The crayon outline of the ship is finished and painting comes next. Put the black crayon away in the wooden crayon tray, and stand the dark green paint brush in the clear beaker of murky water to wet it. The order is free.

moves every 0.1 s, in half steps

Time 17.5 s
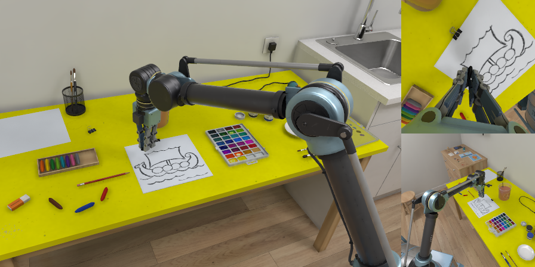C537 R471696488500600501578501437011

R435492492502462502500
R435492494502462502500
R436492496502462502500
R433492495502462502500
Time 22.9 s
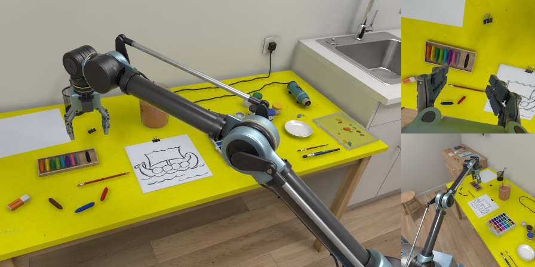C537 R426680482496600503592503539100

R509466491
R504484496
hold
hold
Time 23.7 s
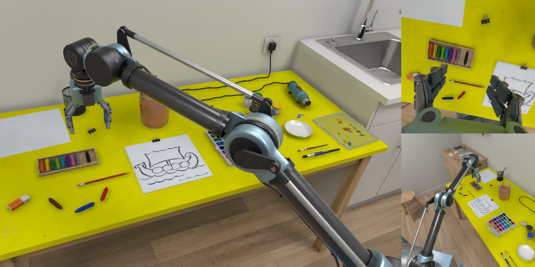C537 R427676481496600503592503539099

hold
hold
hold
hold
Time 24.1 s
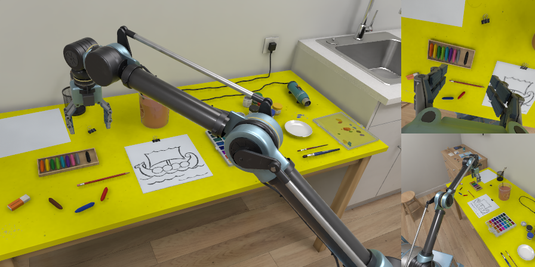C537 R427675481496600503592503539099

done
